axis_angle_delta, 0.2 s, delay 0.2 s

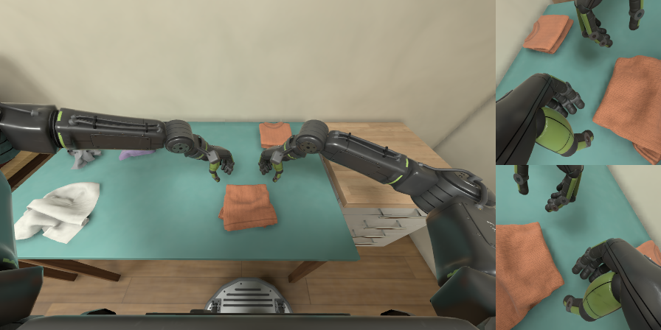R 466 -76 914, -14 0 -99, 77 64 -10, 34, tips 15 22 124, 21 71 125, 4 71 125, -13 72 122, -27 74 109. L 467 89 913, -14 -1 -99, -77 63 10, 34, tips 15 -22 124, 21 -71 125, 4 -71 125, -13 -72 122, -28 -74 109. Base. Head 0 48. Camera 102 0 1369, 67 0 -74, 0 -100 0

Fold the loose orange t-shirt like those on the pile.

right position: -0.9 -0.3 0.1; rotation: -0.03 -0.23 0.97 5.6; gripper: 3.4; thumb: 0.0 -0.1 0.0; index: 0.0 0.0 0.0; middle: 0.0 0.0 -0.1; ring: 0.0 0.0 0.0; little: 0.0 -0.1 -0.1
left position: -1.0 0.4 0.1; rotation: 0.10 -0.28 -0.96 5.2; gripper: 3.4; thumb: 0.0 0.0 0.0; index: 0.0 0.0 0.0; middle: 0.0 -0.1 0.0; ring: 0.0 0.0 0.0; little: -0.1 0.0 0.0
base: 0.0 0.0 0.0
head: 0.2 0.0
